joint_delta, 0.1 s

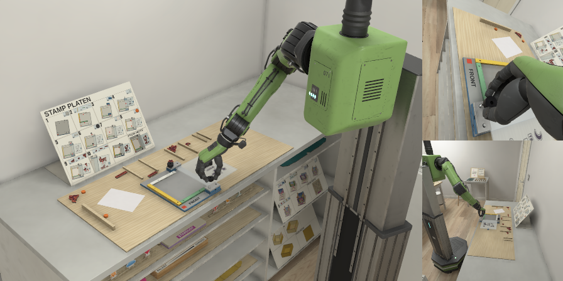R joints -51 55 97 -15 66, 220 -444 79, -2 3 -100, 97 -23 -3, 18, tips 15 29 124, 23 61 125, 7 63 125, -10 43 56. Torso joints 900. Base. Camera 842 912 1067, -36 -79 -49, -91 41 2

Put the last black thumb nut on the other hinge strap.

R502499499501499485t502515496i499493498m500494498r500499500 B500500499
